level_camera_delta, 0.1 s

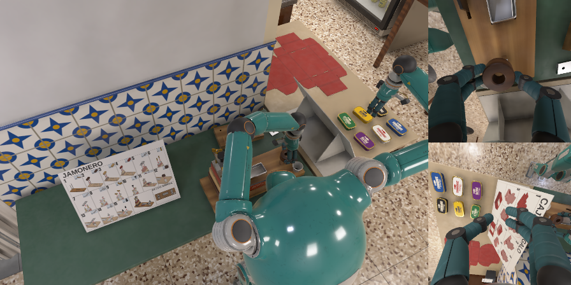R 641 991 847, -1 100 0, -77 -1 -64, 20, tips 0 -19 145, 12 18 147, -12 18 146. L 312 1207 776, 0 100 -1, -19 1 98, 45, tips 0 31 145, 12 -31 146, -12 -31 146. Base. Camera 1336, -1 82 57, 100 1 0

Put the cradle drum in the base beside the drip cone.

R500500500500500500501t500500500i500500500m500500500 L496502503500501500485t500475491i500521494m500522494 B500500500
